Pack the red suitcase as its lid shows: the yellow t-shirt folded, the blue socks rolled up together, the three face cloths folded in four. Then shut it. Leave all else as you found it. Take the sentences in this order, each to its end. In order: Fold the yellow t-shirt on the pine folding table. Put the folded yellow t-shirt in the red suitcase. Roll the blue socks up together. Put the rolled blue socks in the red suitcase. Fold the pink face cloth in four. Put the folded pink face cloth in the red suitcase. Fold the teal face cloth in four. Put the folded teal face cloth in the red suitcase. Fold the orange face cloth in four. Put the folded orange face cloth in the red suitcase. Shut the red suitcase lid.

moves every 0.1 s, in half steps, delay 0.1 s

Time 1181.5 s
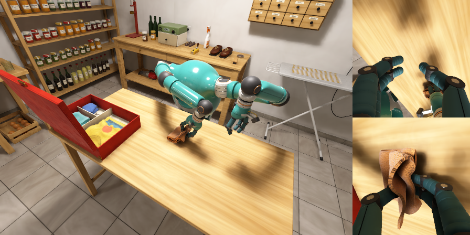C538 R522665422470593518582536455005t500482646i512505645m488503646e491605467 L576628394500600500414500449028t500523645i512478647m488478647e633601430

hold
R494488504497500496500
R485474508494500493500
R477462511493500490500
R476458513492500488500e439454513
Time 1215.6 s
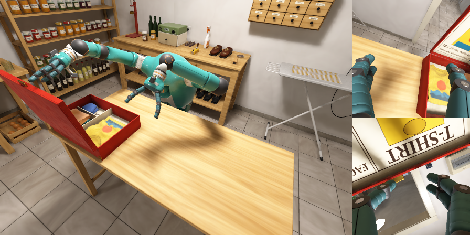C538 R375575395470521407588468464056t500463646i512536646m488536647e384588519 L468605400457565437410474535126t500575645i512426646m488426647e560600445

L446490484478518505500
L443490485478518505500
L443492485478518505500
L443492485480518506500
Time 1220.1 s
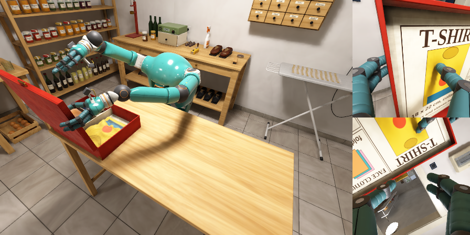C538 R384573413466528410579457457056t500463646i512536646m488536647e377583530 L402601370420518442441500581082t500553646i512455647m488454647e511611441

Lt500497500i500501500m500500499
Lt500496500i500507500m500507500
Lt500500499i500501500m500501500
Lt500496499
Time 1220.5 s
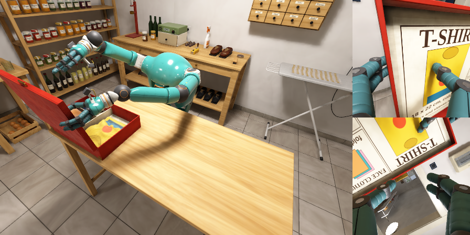C538 R384573413466528410579457457056t500463646i512536646m488536647e377583530 L402601370420518442441500581072t500547646i512459647m488458647e511611441

Lt500492500i500504500m500505500
Lt500498500i500499500m500499500
L497500501
hold
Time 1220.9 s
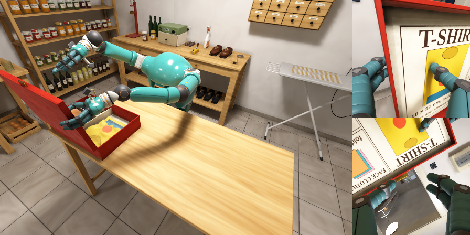C538 R384573413466528410579457457056t500463646i512536646m488536647e377583530 L402601370420518442441500581067t500543645i512459647m488459647e511611441

L495500502m500499500
hold
L496500503
L497500501
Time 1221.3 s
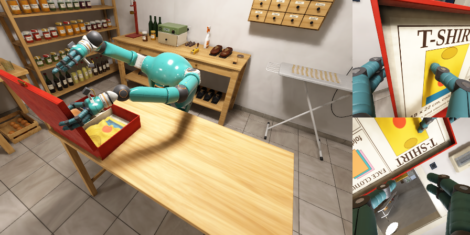C538 R384573413466528410579457457056t500463646i512536646m488536647e377583530 L401601371420518442441500581070t500544645i512458647m488457647e510611441

L496500500
L497500501
L497500501
hold
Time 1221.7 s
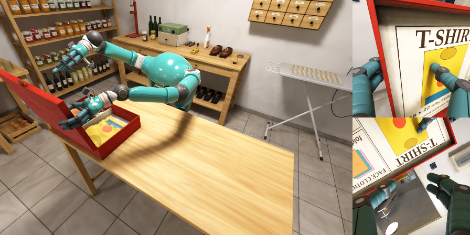C538 R384573413466528410579457457056t500463646i512536646m488536647e377583530 L401601371420518442441500581070t500544645i512458647m488457647e510611441

hold
L500500500
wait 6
L501500503
L504498506t500500501
L505498509497500501500
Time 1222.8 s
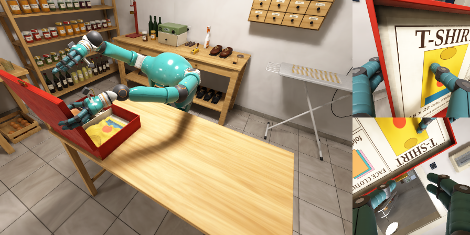C538 R384573413466528410579457457056t500463646i512536646m488536647e377583530 L401601371420518442441500581070t500544645i512458647m488457647e510611441

L506498511t500499500
L506498511t500500499
L506496511497500501500
L505496513
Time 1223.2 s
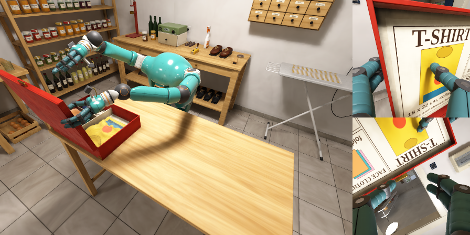C538 R384573413466528410579457457056t500463646i512536646m488536647e377583530 L402601373420516442441500581070t500544646i512456647m488457647e513611440

L507496514
L507496514497500501500
L507498514
L507498514497500501500i500502500e517496497
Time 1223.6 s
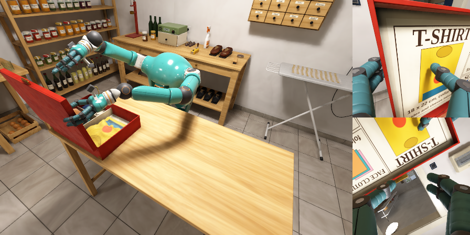C538 R384573413466528410579457457056t500463646i512536646m488536647e377583530 L403600375420515442441501581071t500544645i512456647m488456647e516612439

L506498516i500503499e514498498
L506498516499500502500e511502496
L504496515499500502500
L504498515497500501500
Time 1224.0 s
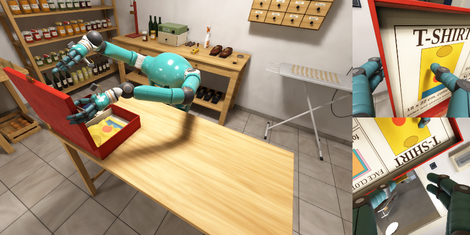C538 R384573413466528410579457457056t500463646i512536646m488536647e377583530 L405600378420513441441502581071t500544645i512456646m488456647e519612439

L504498515i500503500m500502499
L505500513
L501500512
Lm500503500
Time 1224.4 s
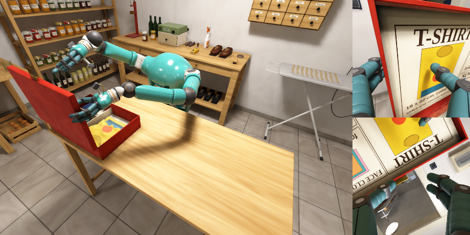C538 R384573413466528410579457457056t500463646i512536646m488536647e377583530 L406600380420512441441502581071t500544645i512457646m488456646e521613438

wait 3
Li500503501
Lm500504501
hold
Lm500504500
L497500505
L498500508499500502500
L499500511
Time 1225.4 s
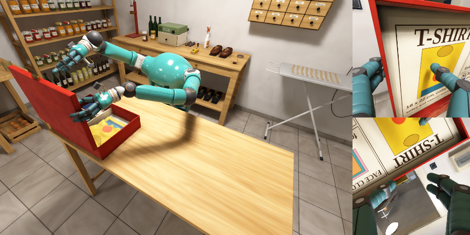C538 R384573413466528410579457457056t500463646i512536646m488536647e377583530 L407600380420512441441502581070t500544645i512457647m488457647e521613438

L502500514m500504500
L502500514498500499500
L502500514497500501500
L504500515
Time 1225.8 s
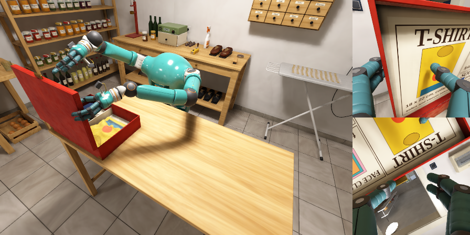C538 R384573413466528410579457457056t500463646i512536646m488536647e377583530 L407599382420511441441503581070t500544645i512457647m488457647e523614438

L504502515
L504502515497500501500i500502499
L501502516
L502502514i500501499
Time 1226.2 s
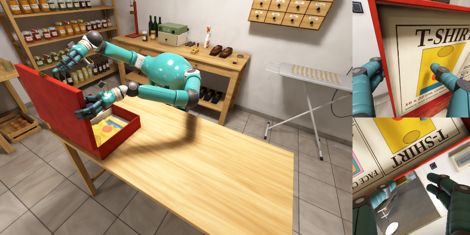C538 R384573413466528410579457457056t500463646i512536646m488536647e377583530 L409599384420509441441504581070t500544645i512458647m488457647e525615437

L504502515
L504502515499502502500
L504504515i500500501
L502504514499500502500m500505499
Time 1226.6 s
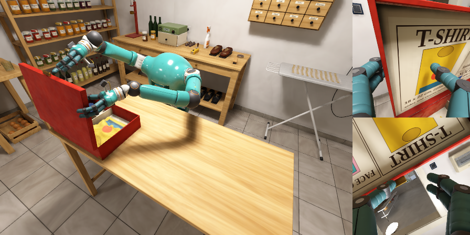C538 R384573413466528410579457457056t500463646i512536646m488536647e377583530 L410599387420508441441504581070t500544645i512459646m488457647e527616437

L500504513i500499500
L499504511500500500500i500499500
hold
Lm500507500
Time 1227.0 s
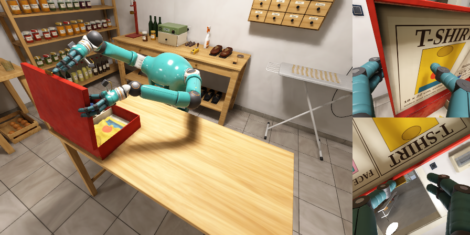C538 R384573413466528410579457457056t500463646i512536646m488536647e377583530 L411600388419507441441505581071t500544645i512457647m488455646e528617437

Rt500500499 L499502506
Lm500508500
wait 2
R502502505 L500504509
R505502509501502498500t500500501 L501504512499500497500m500508499
R508502515502502496500 L502504514497500496500
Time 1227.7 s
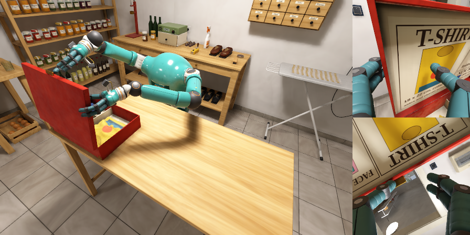C538 R385574414466529410579457456056t500463645i512536646m488536647e377583530 L411600389419507441442505581071t500544645i512457647m488456647e528617437

R509504518500502496500 L503504517497500496500
R509506519500502496500 L505504518m500508500
R509506519502504496500 L504506520497502496500
R511506518502502496500 L504506520497502496500m500507500
